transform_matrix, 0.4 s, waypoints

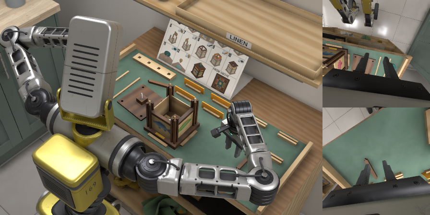R 408 -307 82, 0 -1 -100, 31 95 -1, 36. L 278 222 211, 0 0 -100, 10 100 0, 42. Base. Camera -451 -618 1235, 55 40 -73, 59 -81 0
right matrix: -0.949 0.314 -0.003 0.408 0.314 0.949 -0.006 -0.307 0.001 -0.007 -1.000 0.082; gripper: 0.036
left matrix: -0.995 0.096 -0.003 0.278 0.096 0.995 0.001 0.222 0.003 0.000 -1.000 0.211; gripper: 0.042
base: 0.000 0.000 0.000

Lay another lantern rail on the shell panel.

right matrix: -0.992 0.124 -0.001 0.415 0.124 0.992 0.005 -0.349 0.002 0.005 -1.000 0.057
left matrix: -0.995 0.096 -0.004 0.278 0.096 0.995 0.001 0.222 0.004 0.001 -1.000 0.211
